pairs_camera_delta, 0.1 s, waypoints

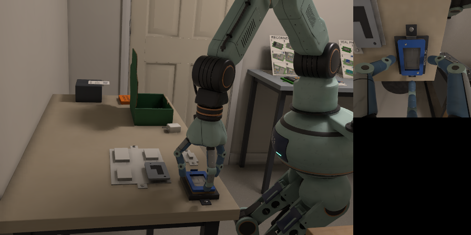R 62 142 838, -8 95 30, 94 17 -29, 76, tips 0 -48 147, 39 23 147, -39 22 147. Camera 439, 8 -95 -32

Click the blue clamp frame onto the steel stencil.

position x=+7 y=-79 z=-25 grip=+13 thumb thumb_x=+0 thumb_y=-5 thumb_z=-1 index index_x=+7 index_y=+4 index_z=+0 middle middle_x=-6 middle_y=+4 middle_z=+0
